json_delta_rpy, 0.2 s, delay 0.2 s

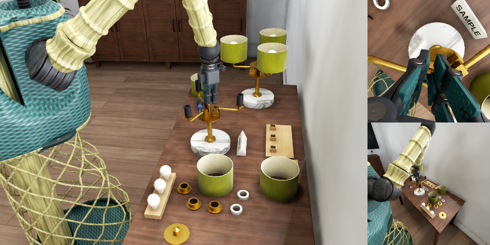R 652 -238 222, 0 1 -100, -13 -99 -1, 9. Base. Camera 0 -1370 937, 35 77 -53, 89 -46 -7

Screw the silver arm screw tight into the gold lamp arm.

{"arm": {"position": {"x": -0.3, "y": -0.6, "z": -0.1}, "rotation": {"roll": -0.1, "pitch": 0.0, "yaw": -2.1}, "grip": 0.00}}
